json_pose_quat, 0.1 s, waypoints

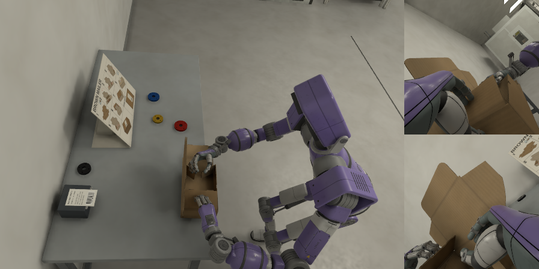R 527 -64 868, 8 100 -5, 95 -7 29, 23, tips 22 36 122, 21 72 125, 5 74 125, -8 87 121. L 533 119 875, 24 -64 -73, -15 72 -68, 58, tips 15 -11 125, 21 -85 125, 4 -83 125, -13 -84 121. Base. Camera 684 690 2054, -11 -63 -77, -99 4 11
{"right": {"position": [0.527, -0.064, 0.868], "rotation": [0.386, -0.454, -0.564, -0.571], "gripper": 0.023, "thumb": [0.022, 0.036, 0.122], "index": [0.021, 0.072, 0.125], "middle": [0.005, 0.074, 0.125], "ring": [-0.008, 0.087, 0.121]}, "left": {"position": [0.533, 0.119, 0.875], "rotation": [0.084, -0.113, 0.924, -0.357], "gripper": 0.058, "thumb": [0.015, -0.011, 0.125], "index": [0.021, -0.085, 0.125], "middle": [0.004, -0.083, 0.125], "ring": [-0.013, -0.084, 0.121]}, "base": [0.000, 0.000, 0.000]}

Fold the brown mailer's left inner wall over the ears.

{"right": {"position": [0.524, -0.063, 0.856], "rotation": [0.398, -0.459, -0.553, -0.570], "gripper": 0.057, "thumb": [0.012, 0.005, 0.123], "index": [0.021, 0.077, 0.125], "middle": [0.004, 0.078, 0.125], "ring": [-0.012, 0.075, 0.121]}, "left": {"position": [0.536, 0.113, 0.860], "rotation": [0.176, -0.044, 0.951, -0.250], "gripper": 0.009, "thumb": [0.018, -0.047, 0.117], "index": [0.021, -0.061, 0.122], "middle": [0.004, -0.071, 0.123], "ring": [-0.013, -0.076, 0.121]}, "base": [0.000, -0.001, 0.000]}
